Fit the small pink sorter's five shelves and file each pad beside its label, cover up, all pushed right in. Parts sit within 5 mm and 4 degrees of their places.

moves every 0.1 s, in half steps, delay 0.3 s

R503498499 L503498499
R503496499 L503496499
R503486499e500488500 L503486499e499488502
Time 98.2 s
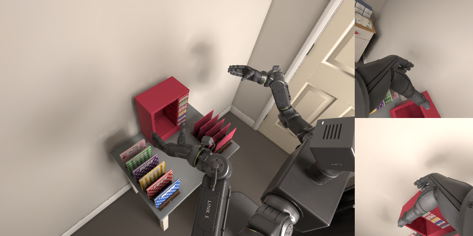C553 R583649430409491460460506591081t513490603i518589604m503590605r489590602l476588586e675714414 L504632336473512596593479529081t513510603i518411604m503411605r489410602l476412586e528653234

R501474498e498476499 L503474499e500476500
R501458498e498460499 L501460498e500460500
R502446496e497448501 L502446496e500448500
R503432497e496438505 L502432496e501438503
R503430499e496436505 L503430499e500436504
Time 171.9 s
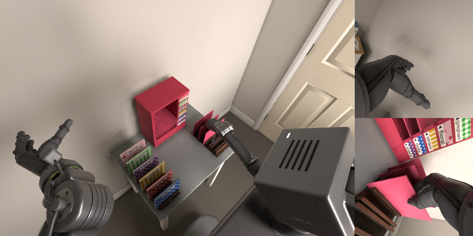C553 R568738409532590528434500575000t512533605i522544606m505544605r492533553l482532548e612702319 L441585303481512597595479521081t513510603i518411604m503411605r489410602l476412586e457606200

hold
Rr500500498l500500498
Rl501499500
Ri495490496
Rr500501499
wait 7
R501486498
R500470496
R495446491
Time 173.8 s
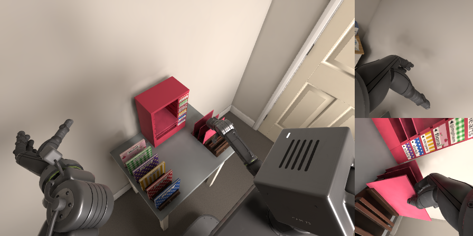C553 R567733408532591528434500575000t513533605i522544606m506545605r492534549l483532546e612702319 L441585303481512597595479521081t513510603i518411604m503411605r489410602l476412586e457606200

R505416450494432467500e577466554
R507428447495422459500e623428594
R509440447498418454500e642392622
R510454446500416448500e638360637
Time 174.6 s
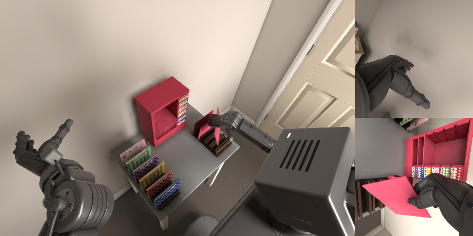C553 R566709396536580548407527525000t512533604i522544606m506545605r492534549l483532546e635688338 L442585303481512597595479521081t513510603i518411604m503411605r489410602l476412586e457606200

R484508459538404444500e503448540
R474518463548404451500e496484516
R461526469556404458500e494508500
R452532474565402464500e499520487
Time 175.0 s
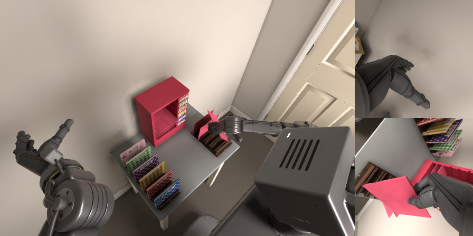C553 R565707389528561574419557484000t512534604i522544606m506545605r492534549l483532546e644666356 L441585303481512597595479522081t513510603i518411604m503411605r489410602l476412586e457606200

R446536478569402470500e503522482
R440536482569400474500
R436536489567396478500
R433538494565394479500
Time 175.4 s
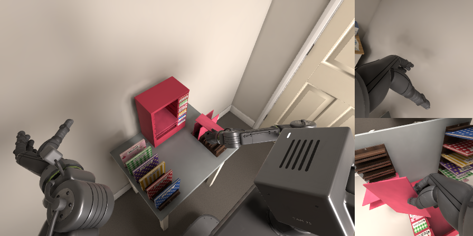C553 R558710386494531595448580470000t512533604i522544606m506545605r492534549l483532546e643665357 L441585303481512597595479521081t513510603i518411604m503411605r489410602l476412586e457606200

R429536503559394479500
R428532511552398478500
R430528519543406479500
R434522525534420480500
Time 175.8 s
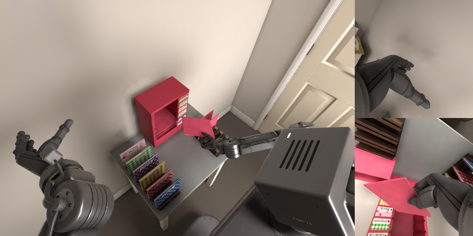C553 R546714384445502584473594480000t512533604i522544606m506545605r492534549l483532546e644666355 L441585303481512597595479521081t513510603i518411604m503411605r489410602l476412586e457606200

R439516527527436481500
R453510524519456484500
R470504516513474490500
hold
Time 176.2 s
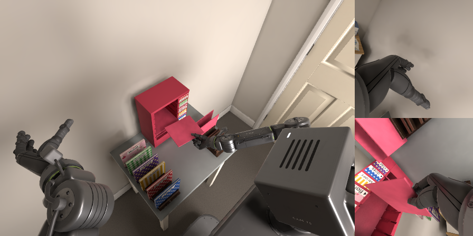C553 R534719385412494547491599494000t512533604i522544606m506545605r492534549l483532546e640664360 L441585303481512597595479522081t513510603i518411604m503411605r489410602l476412586e457606200

hold
hold
hold
hold
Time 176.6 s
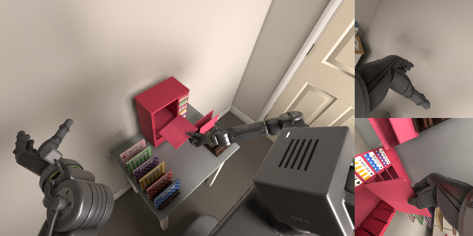C553 R528720387406497533497600501000t512533604i522544606m506545605r492534549l483532546e634662365 L441585303481512597595479521081t513510603i518411604m503411605r489410602l476412586e457606200

R500498500497500503500
R500498500493500506500
R498498499489498506500
R498500499488498508500
R495498502488498508500
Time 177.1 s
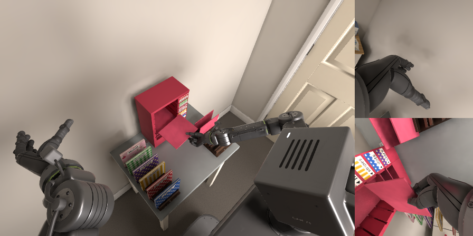C553 R528720387406497533497600500000t512533604i522544606m506545605r492534549l483532546e634661365 L441585303481512597595479521081t513510603i518411604m503411605r489410602l476412586e457606200

R494500504488500508500
R492498508
R492498510
R491498511
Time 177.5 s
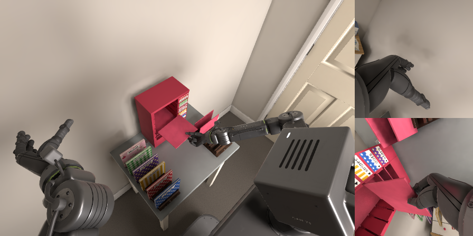C553 R528720388405495532493600494000t512533604i522544606m506545605r492534549l483532546e634661365 L441585303481512597595479521081t513510603i518411604m503411605r489410602l476412586e457606200

R491498511
R493498512
R495498513
R497498514
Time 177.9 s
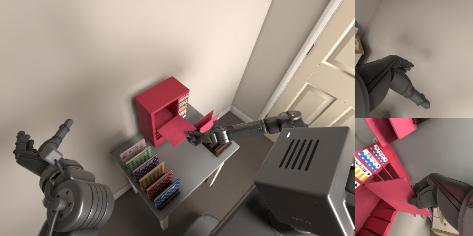C553 R526720389406494533491599491000t512533604i522544606m506545605r492534549l483532546e632661366 L441585303481512597595479521081t513510603i518411604m503411605r489410602l476412586e457606200

R497500514
R493498512500502500500
R487498510500504500500
R480498507500508500500
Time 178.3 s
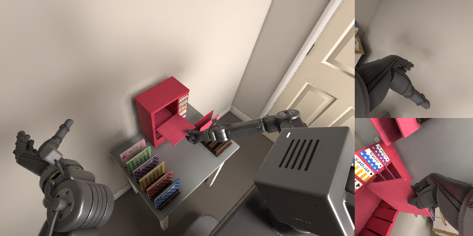C553 R525720391406494533491599491000t512533604i522544606m506545605r492534549l483532546e631661367 L441585303481512597595479521081t513510603i518411604m503411605r489410602l476412586e457606200

R476498505500510500500
R474498506502510501500
R478498506502508501500
R485498505
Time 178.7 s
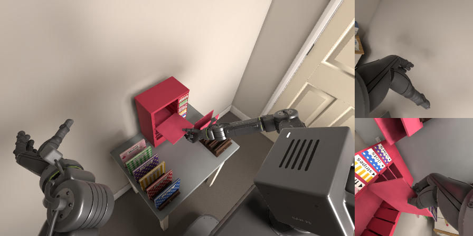C553 R523720393406494534491599491000t512533604i522544606m506545605r492534549l483532546e629661368 L441585303481512597595479521081t513510603i518411604m503411605r489410602l476412586e457606199

R492498503500504500500
hold
hold
hold
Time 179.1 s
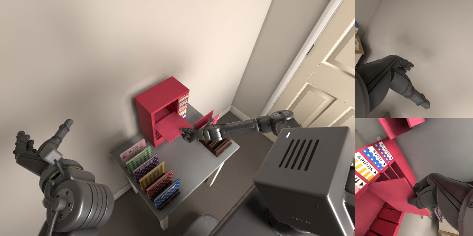C553 R519720394408494538490599492000t512533604i522544606m506545605r492534549l483532546e625664368 L441585303481512597595479521081t513510603i518411604m503411605r489410602l476412586e457606199

R492498510
R481498520
R464498539
R452500554
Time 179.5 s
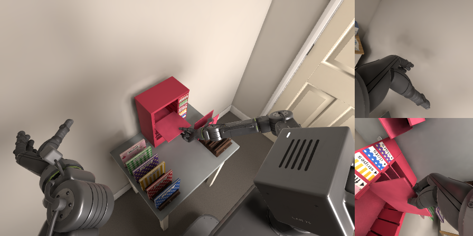C553 R519720395408494539490599492000t512533604i522544606m506545605r492534549l483532546e625664368 L441585303481512597595479521081t513510603i518411604m503411605r489410602l476412586e457606199

R442498567
R438498572
R439496570
R446496562
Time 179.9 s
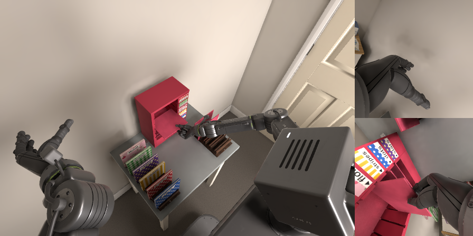C553 R513720401408494539490599491000t512533604i522544606m506545605r492534549l483532546e620663370 L441585303481512597595479522081t513510603i518411604m503411605r489410602l476412586e457606200

R459496548
R473496534
R483496521
R490496513
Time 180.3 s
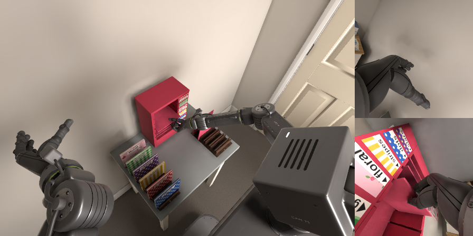C553 R504720412408494539490599491000t512533604i522544606m506545605r492534549l483532546e606660374 L441585303481512597595479522081t513510603i518411604m503411605r489410602l476412586e457606199

hold
hold
hold
hold
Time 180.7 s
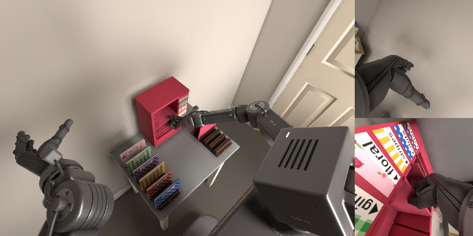C553 R501720415408494539490599492000t511534604i522544606m506546605r492534549l483532546e600658375 L442585303481512597595479521081t513510603i518411604m503411605r489410602l476412586e457606199

Rt502512496i498495498m499495498
R497498503t501500500i500501500m500499500
Rt500499500m500501500
Rt501498500i500501500m500501500
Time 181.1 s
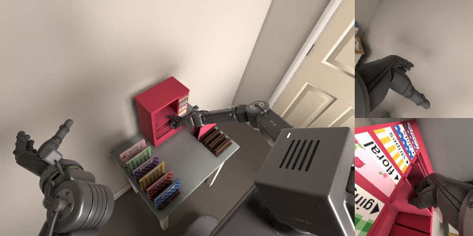C553 R501720415408494539490599491000t511534604i522544606m506546605r492534549l483532546e600658375 L441585303481512597595479521081t513510603i518411604m503411605r489410602l476412586e457606199

Rt500498500i500502500m500502500
R503498497t500498500i500503500m500502500
R507498494t501492500i499511499m500508499r500500502l500500501
R508498492t501487500i498511499m500513499r500499502l500500503
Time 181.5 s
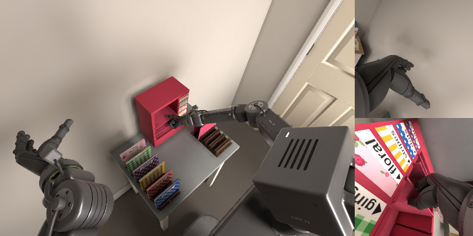C553 R500720416408494539490599492003t511531605i523546606m506548606r492534549l483532546e599658375 L441585303481512597595479521081t513510603i518411604m503411605r489410602l476412586e457606199

R514500486i499512500r500500505l500500502
R521502476t501493500i498507500m499511501
R535506463m499511501l500500501
R547506450497502501500m499512501r500500502
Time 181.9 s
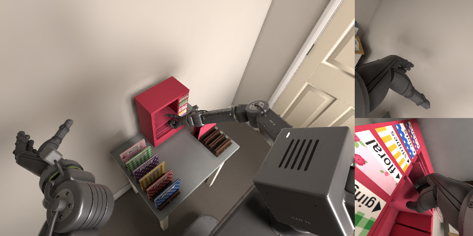C553 R500719416408494539490599492020t512523605i521556605m506554604r492533551l483532547e600658375 L441585303481512597595479521081t513510603i518411604m503411605r489410602l476412586e457606199

R557504446491512511500
R564500444480528522500m500499500l500501501
R572500452465550537500m501495500
R578500463453568550500e590628377
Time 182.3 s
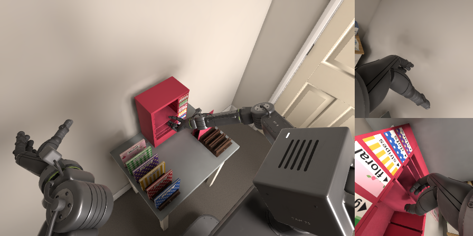C553 R505720410408495540490599491032t512518605i520561605m505565605r492534555l482532549e606660374 L441586303481512597595479521081t513510603i518411604m503411605r489410602l476412586e457606199

R583500476441586560500l500500501e572640346
R590504492433598568500m500499500
R597506506429606572500
R601508513426608573500
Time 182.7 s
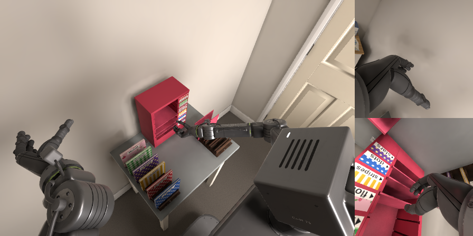C553 R515720403423489563468592477031t513518605i520561605m506561605r492534555l482533549e620673364 L442585303481512597595479521081t513510603i518411604m503411605r489410602l476412586e457606199

R602508520426610575500
R597508527424610575500
R593510532424610575500e414552384
R587510536424608575500e421532435
